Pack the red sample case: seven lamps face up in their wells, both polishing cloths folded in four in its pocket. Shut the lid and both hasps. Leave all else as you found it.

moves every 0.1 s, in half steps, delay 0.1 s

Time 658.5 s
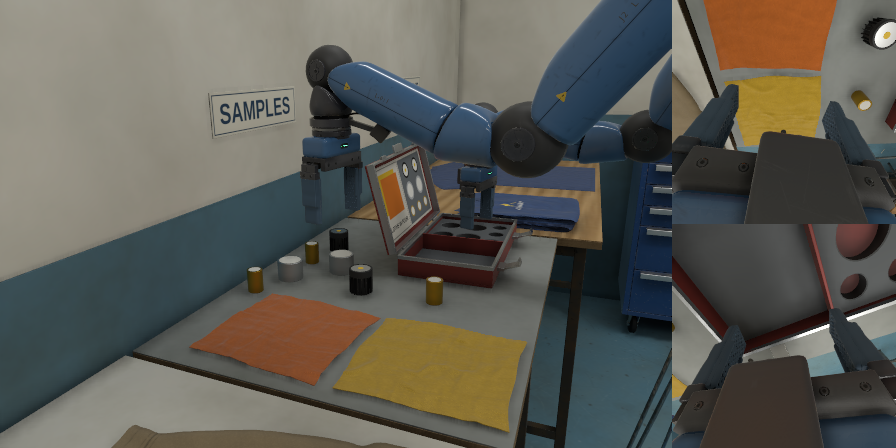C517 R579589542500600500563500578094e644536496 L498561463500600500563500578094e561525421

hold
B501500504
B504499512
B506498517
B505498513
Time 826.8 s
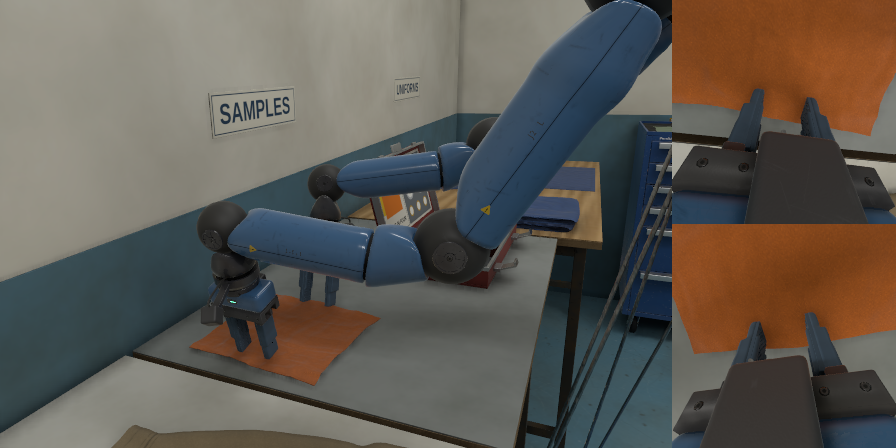C517 R488612488489597478411501546045e573538494 L465612444511597522588500453043e536558412

hold
R502500499
hold
R500502500 L500502500
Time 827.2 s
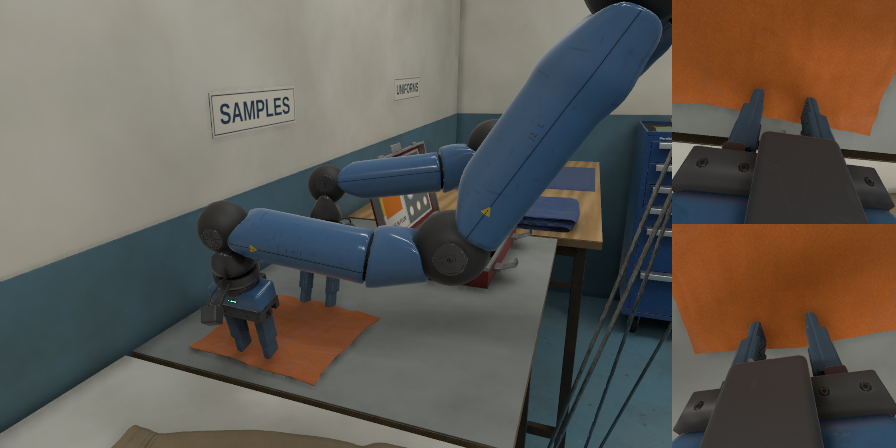C517 R488612487489597478411500546045e572538494 L465612444511597522588500453043e536558412

R497510500 L501510502
R495518496 L501518504
R498518497 L501518504
R499510498 L501510504
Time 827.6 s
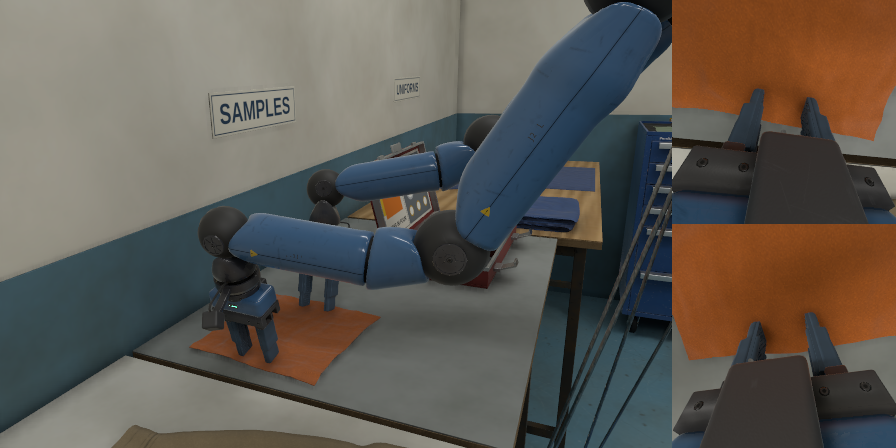C517 R488615487489597478411501546045e570535494 L465615445511597522588500453043e536558412

R499506498500500500497 L501502502
hold
R502506499 L500504500
R502508499500500500492 L500506500500500500495
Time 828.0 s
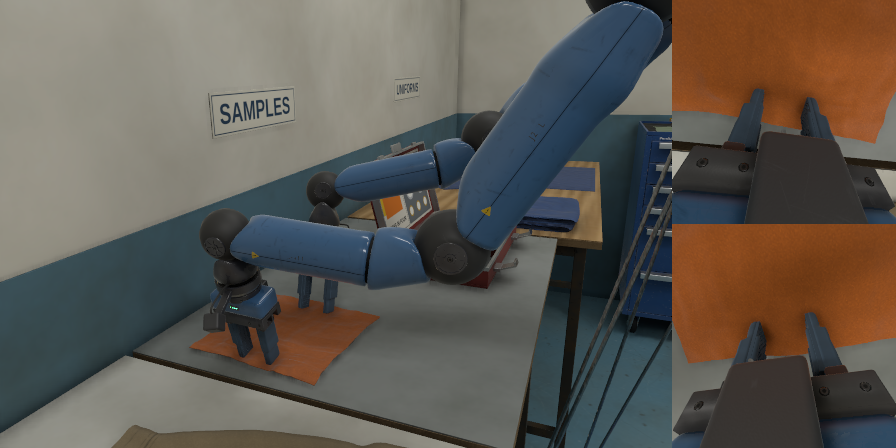C517 R487615487489597478411500546043e570534494 L465615445511597522588500453043e536558412

hold
R503506500
L501508502
R500508500
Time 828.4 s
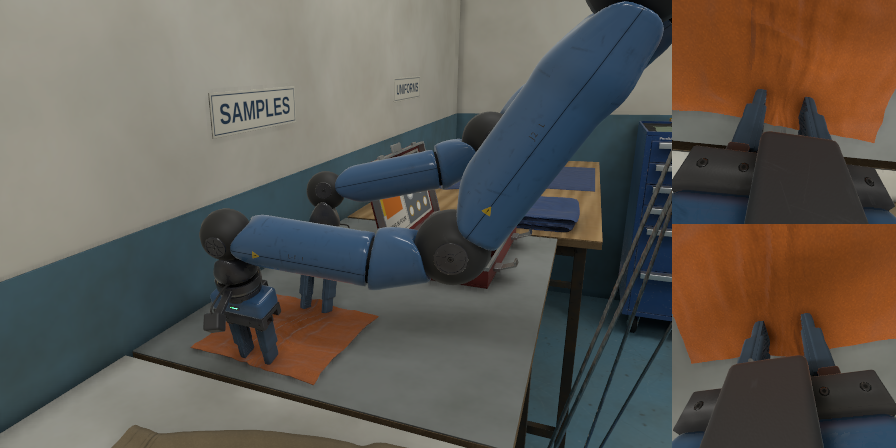C517 R487615487489597478411500546037e570534494 L465615445511597521588500453038e536558412

hold
R502508499500500500495 L500506500500500500494
hold
L498508501
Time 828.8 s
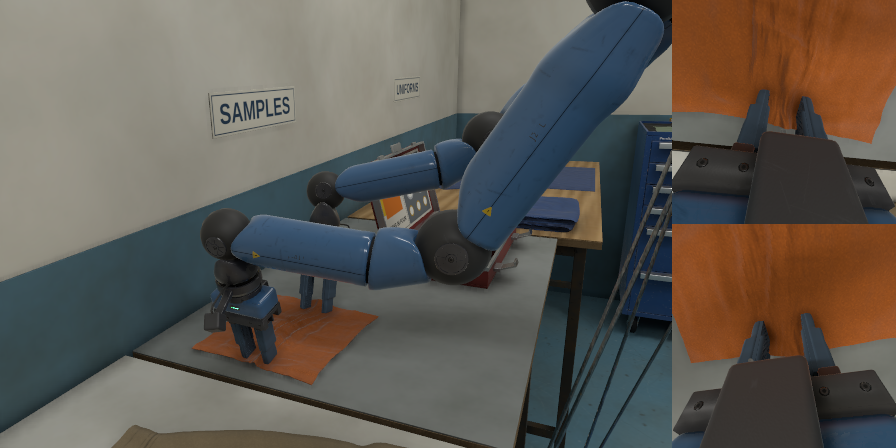C517 R487615487489597479411500546036e570534494 L465615445511597521588500453032e536558412

hold
R501508502500500500495 L500508500502500499494
hold
R500508500499500498494 L498506501500500500495
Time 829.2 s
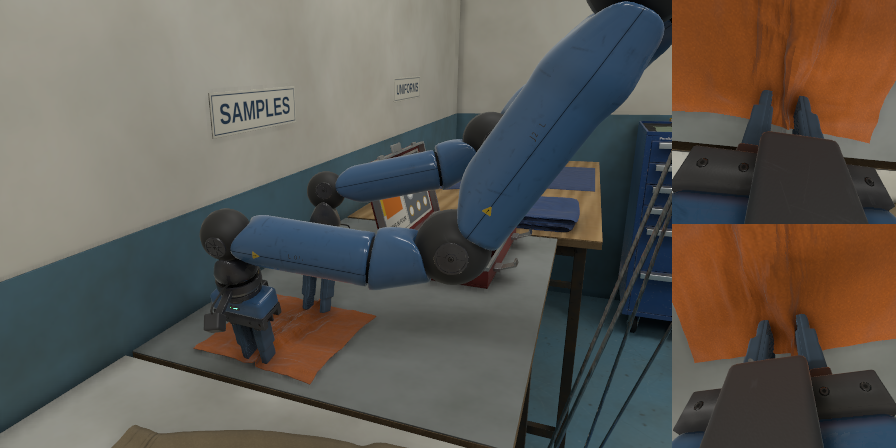C517 R488615487489597478411500546027e570534494 L465615445511597522588500453026e536558412

hold
R501508502500500500494 L500508500500500500494
hold
R501508502500500500492 L500508500500500500492
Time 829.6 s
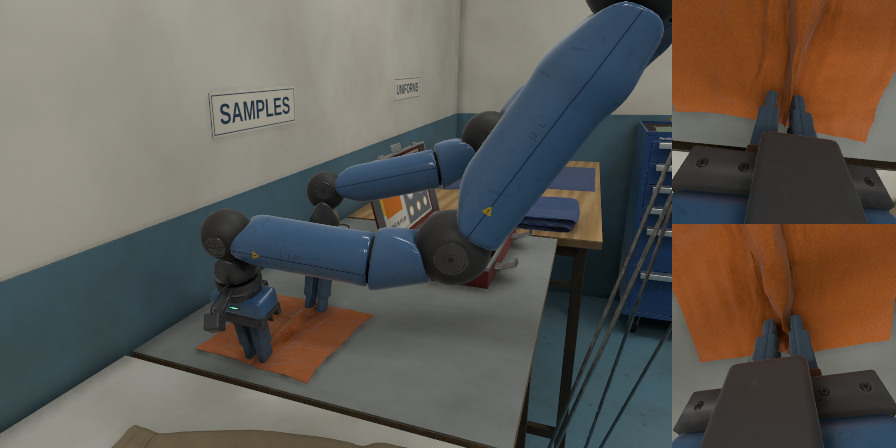C517 R487615487489597478411500546015e570534494 L465615445511597522588501453016e536558412

R500508500500500500492 L500506500499500498492
L500506500499500498495
R500508500502500499495 L498508501
hold
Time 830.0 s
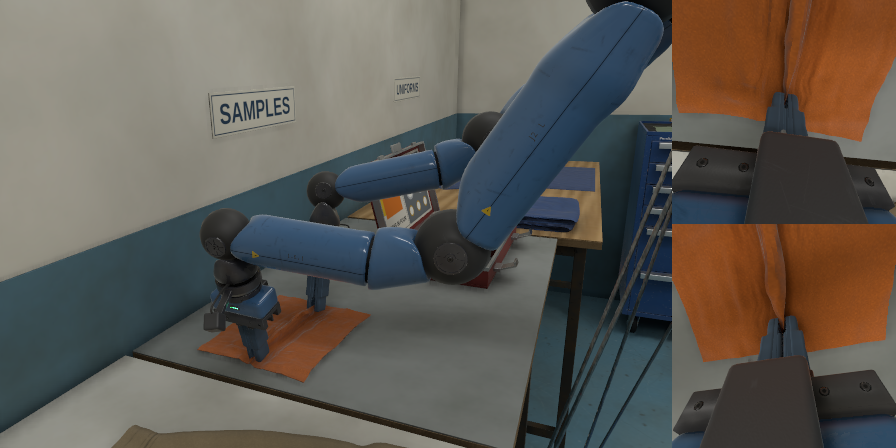C517 R487615487489597479411500546002e569534494 L465615445511597521588500453002e536558412

R503508500
hold
R501510502499500498500 L500506500
hold
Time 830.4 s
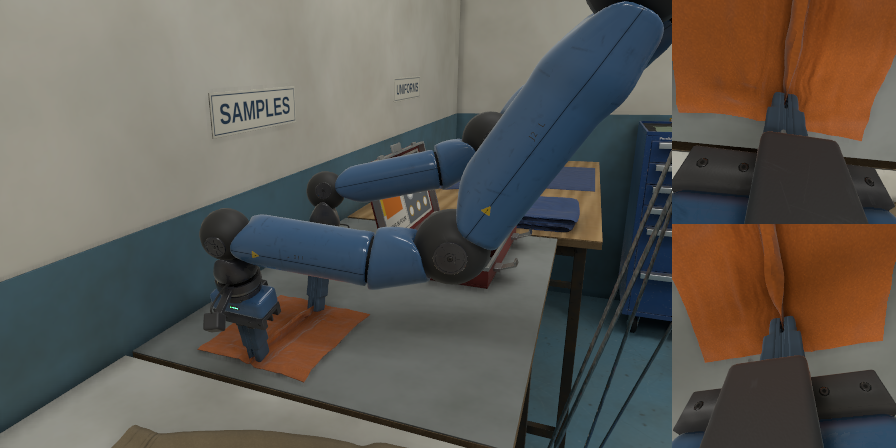C517 R487615487489597478411500546002e569534494 L465615445511597521588500453002e536558412

hold
R503508500
hold
hold
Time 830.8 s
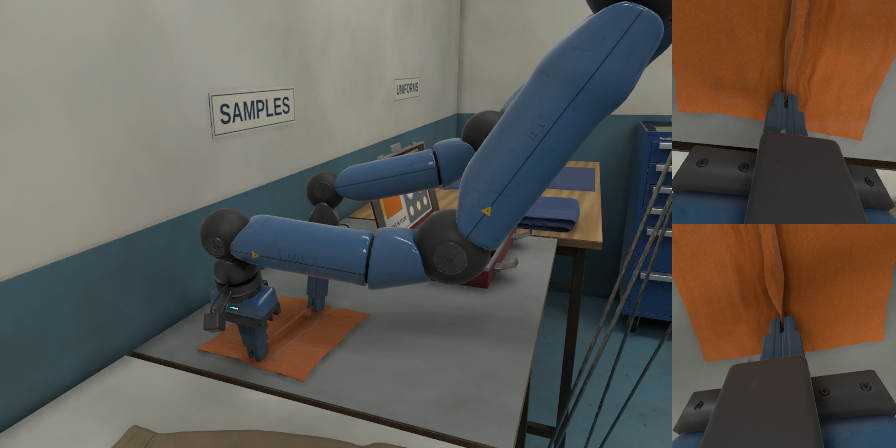C517 R487615487489597478411500546002e569534494 L465615445511597521588500453002e536558412

hold
R503502500e502494499 L500500500e502494499
R503488500e502482499 L500486500e502480499
R501470502e502468499 L498470501e500466500
R500454500e504464499 L500454500e500460500
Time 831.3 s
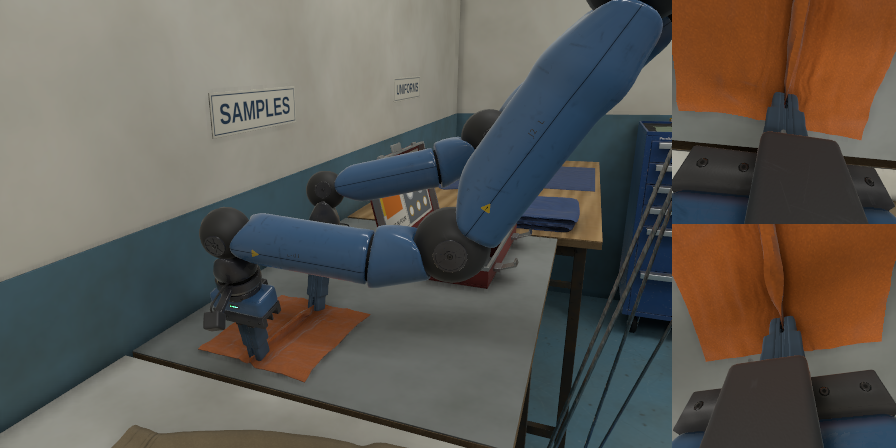C517 R487613487489597478411501546002e570530494 L465613445511597521588500453002e536554412

R503450500e506468501 L502448499e500460500
R503454500e504466499 L502454499e502462499
R503462500e502462499 L500462500e500462500
R500464500e500460500 L500464500e500460500
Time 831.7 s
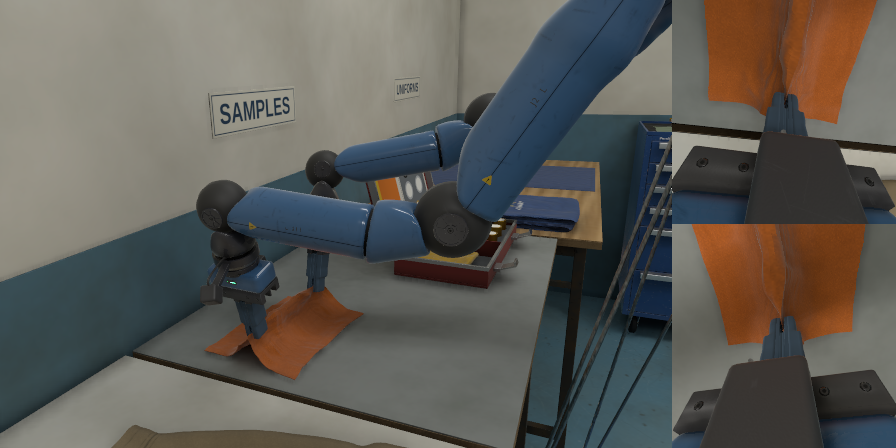C517 R488603487489597478411501546002e570523494 L465602445511597521588500453002e536546412

R500460500e500460500 L500460500e500460500
R500458500e500460500 L500458500e500460500
R500460500e500460500 L500462500e500460500
R500462500e500460500 L502464499e500462500
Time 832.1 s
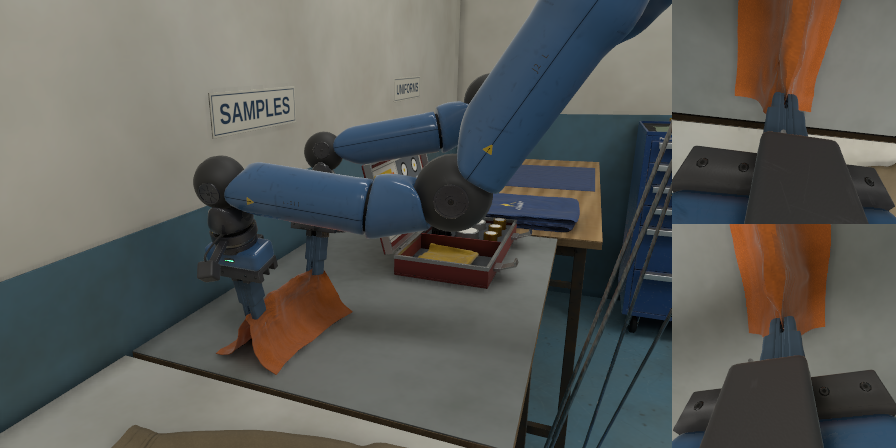C517 R488594487490597478411501546002e570514494 L465594445511597521588500453002e536537412

R500464500e500460500 L502464499e502462499
R500474500e496454501 L500472500e502462499
R500488500e496468501 Le500474500
Re500488500 L500498500
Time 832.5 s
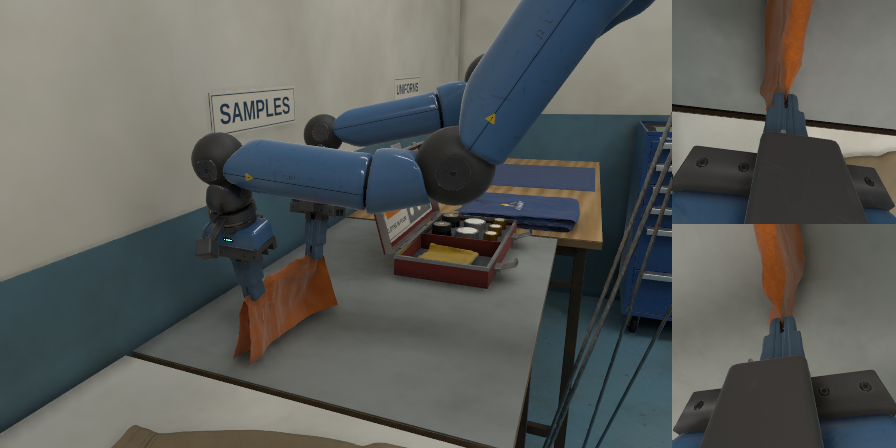C517 R487587487489597478411501546002e569505494 L465587445511597521588500453002e536529412

hold
hold
hold
hold
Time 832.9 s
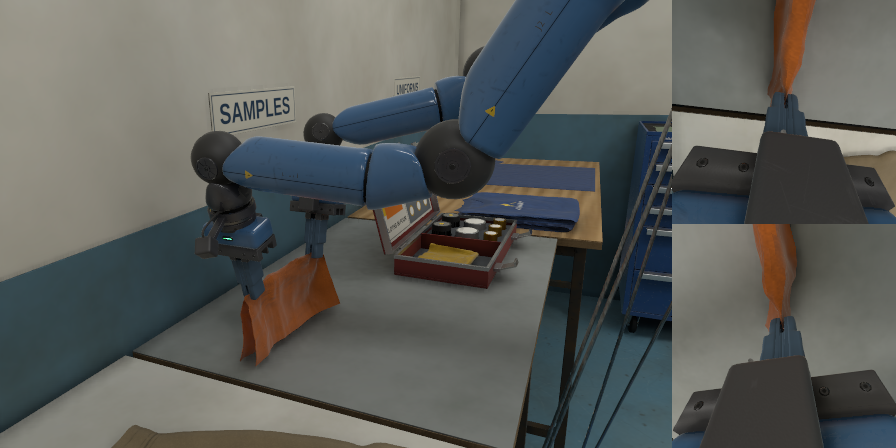C517 R487588487489597478411501546002e569505494 L465587445511597521588500453002e536529412

hold
hold
hold
hold
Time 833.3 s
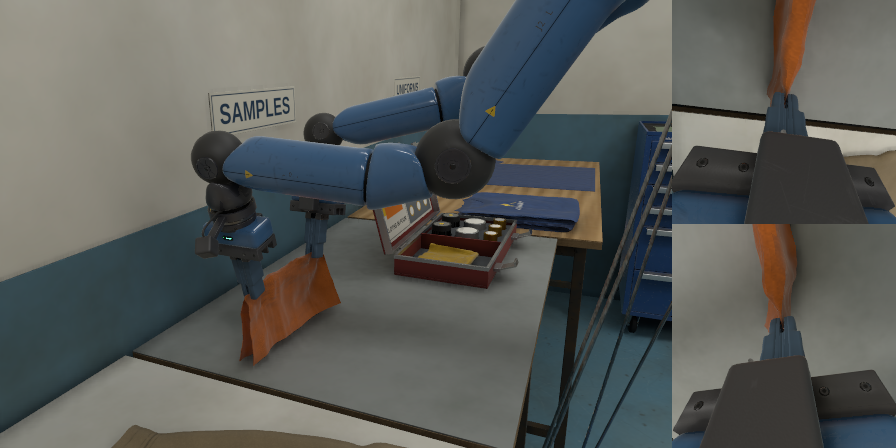C517 R487587487489597478411501546002e569505494 L465587445511597521588500453002e536529412

hold
hold
hold
hold
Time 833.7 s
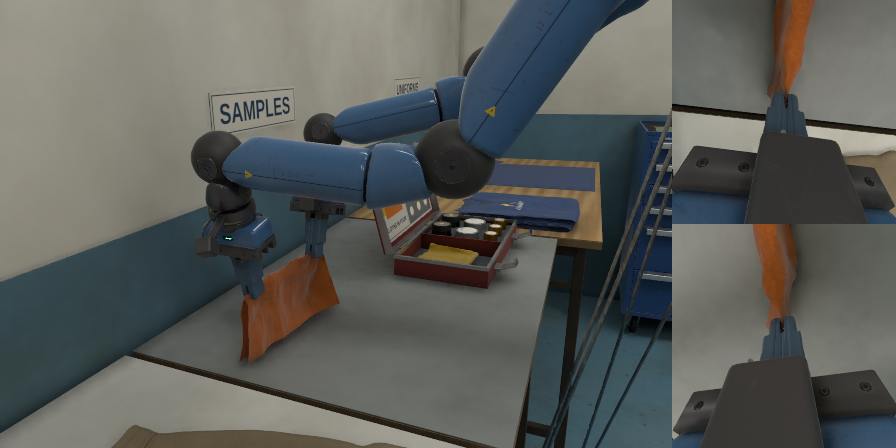C517 R487588487489597478411501546002e569505494 L465587445511597521588500453002e536529412

hold
hold
hold
R501496502500496500500 L506498498501498502500
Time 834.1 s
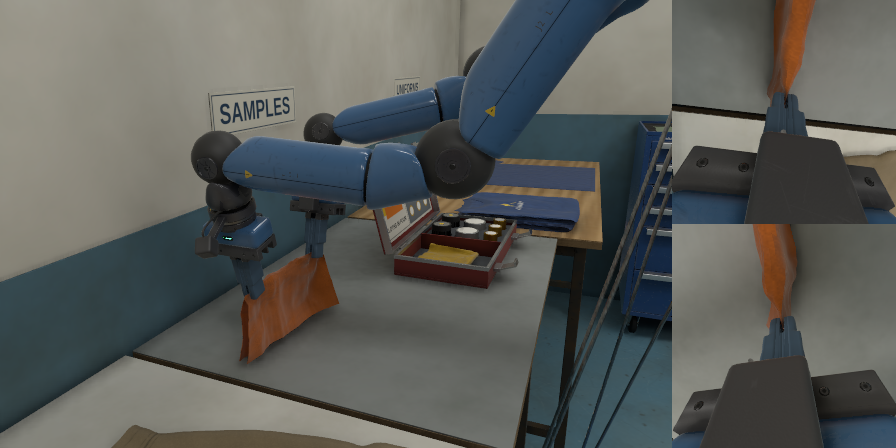C517 R487587487489597478411501546002e569505494 L465587445511597521588500453002e536529412

R503496505501492502500 L513496498501494502500
R505494507501490502500 L523494498501488502500
R507494507501486502500 L530494498501484502500
R507494507501482502500 L535496497501482502500
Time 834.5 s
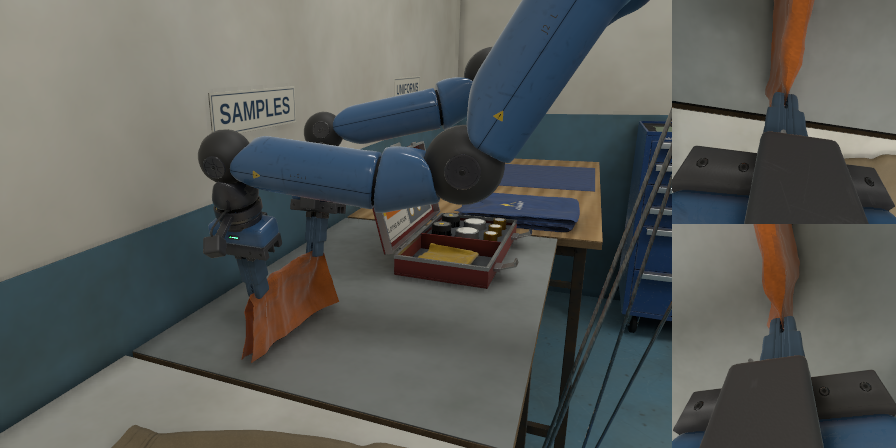C517 R488587488490597478409500541002e570507494 L469586445509597523591501459002e542533410

R507498507501480502500 L537496496501482502500
R506496508500480503500 L538498498501482502500
R507496507500482503500 L536500499501480502500
R509498506501482502500 L536500499501480502500
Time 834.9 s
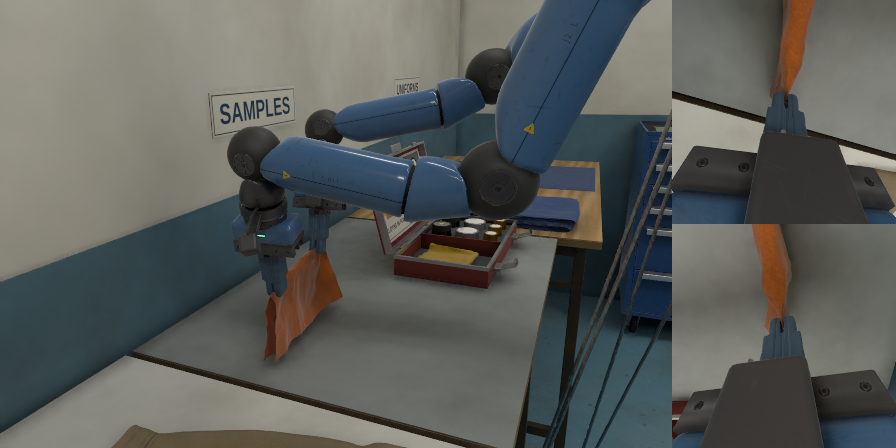C517 R489586489492597477404498527002e571508496 L477586444504597524596503473002e552537408

R506500505502482503500 L536500499501482502500
R505500504501482504500 L536500499501482502500
R505502504500480503500 L536502499500480503500
R505504504501480502500 L536506499500480503500
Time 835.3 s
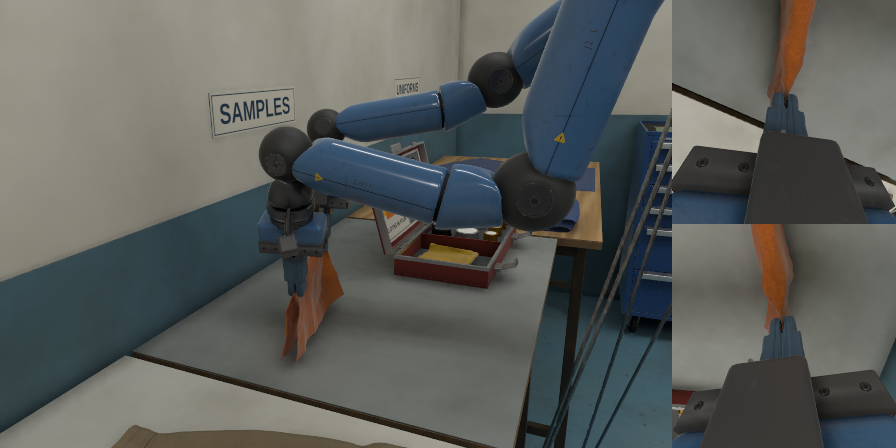C517 R491586490492597477401495513002e572508496 L485586444499597525599505487002e563540406

R504506502501480502500 L536508502501482502500
R508508501500482503500 L536508502501484502500
R511510502500486503500 L534510500500486503500
R520516501501492504500 L533514501500492503500
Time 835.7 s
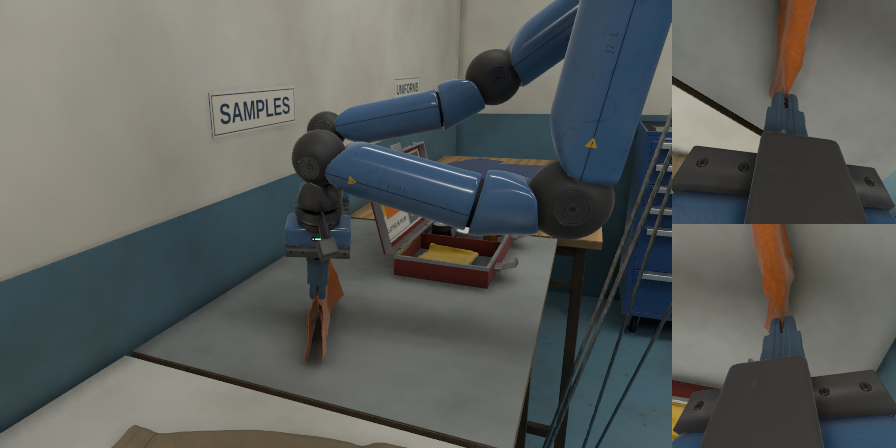C517 R492588491494597476400494499002e572508497 L492588444494597525600506500002e572541403

R527518500499498506500 L531520502501496504500
R528522502499500506500 L530524501499498506500
R526526501499500506500 L527526500499500506500
R526526501500500507500 L526526501500500507500
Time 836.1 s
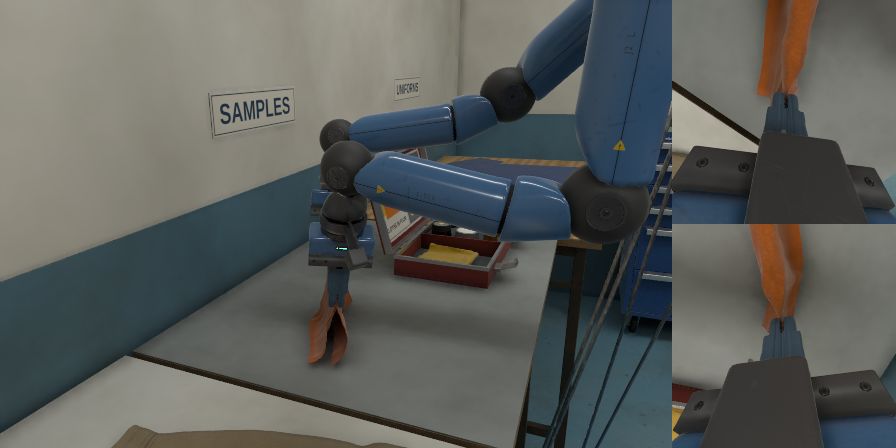C517 R498592491491597475401490497002e581518496 L499592444490597524599510503002e580542400

R526524501500500507500 L526524501500500507500
R528524502500500507500 L527522500500500507500
R530522501500500507500 L529522499500500507500
R530522501499500508500 L530520501500500510500
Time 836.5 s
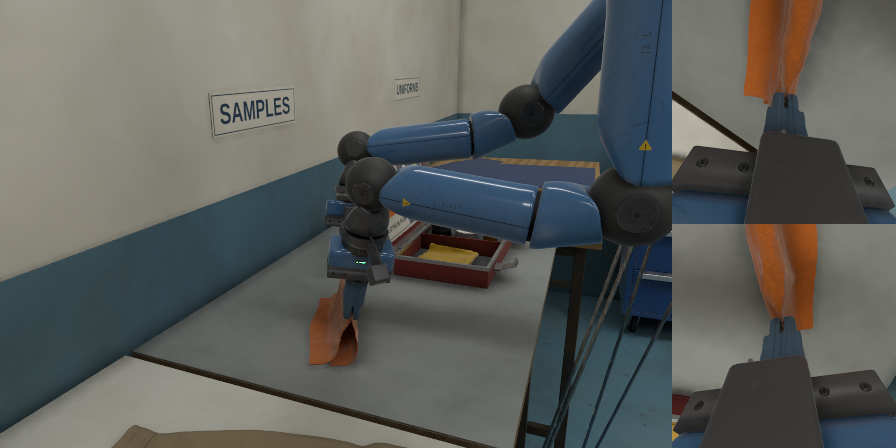C517 R504598491486596476401485497002e591526495 L505598444485596524599515503002e588541397

R528520502500498510500 L531520502500500510500
R530520504500500510500 L530520501499500508500
R530520501500500510500 L530520501499500508500
R530520501500500510500 L530520501500500510500
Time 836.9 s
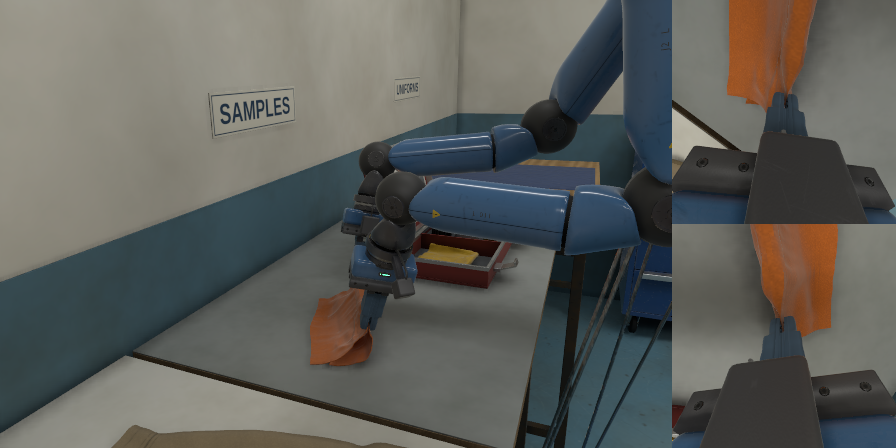C517 R510602492479595475403478497002e601532495 L511603444478595524598522503002e595540392

R530520501499500508500 L530520501501500509500
R530520501499500508500 L530518501500500510500
R530518501500500510500 L530518501500500510500
R530518501500500510500 L530520501500500510500
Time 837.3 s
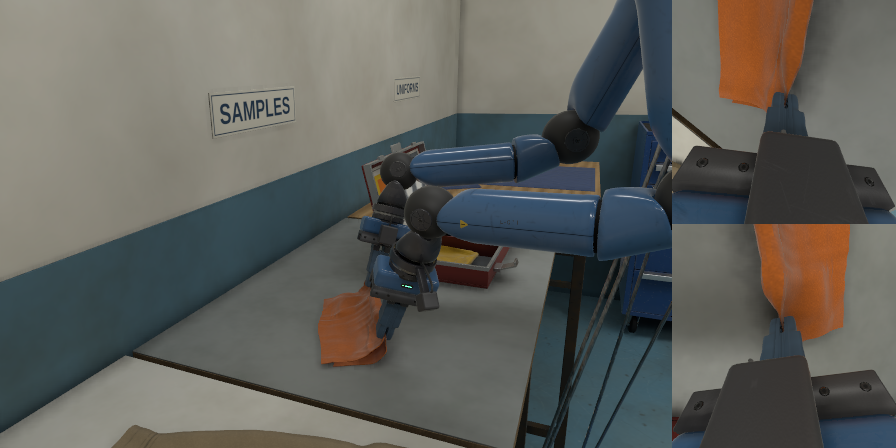C517 R517607492473593475404471497002e611536494 L518607444471593524596529503002e601538386

R528518502500500510500 L530518501500500510500
R527518503500500510500 L527516500501500509500
R523514501500500507500 L523514501500500507500
R517510500501500504500 L516510501499500506500
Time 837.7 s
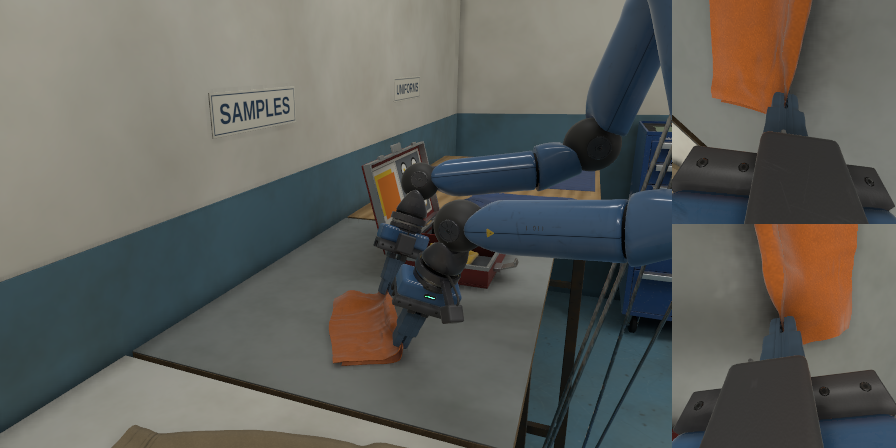C517 R523611492466591475407465497002e620539493 L524611445465590524593536503002e603536380

R510506500501500504500 L508506501
L504502499
hold
hold
